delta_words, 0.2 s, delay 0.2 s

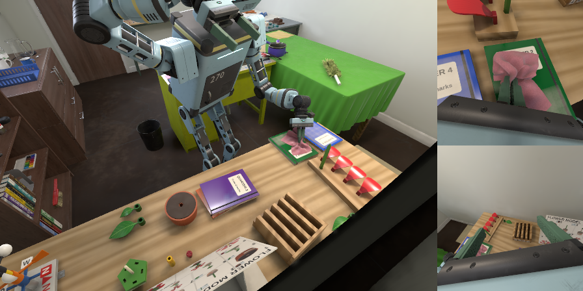R 61 168 570, 69 50 -53, -58 -6 -81, 110. L 419 761 813, -2 77 -63, -100 -1 1, 3. Base. Camera 796, -3 69 72, 100 4 0

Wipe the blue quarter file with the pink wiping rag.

R right 0 L left 32 away 31 tipaway 1 cw 2 close 3 B500500500
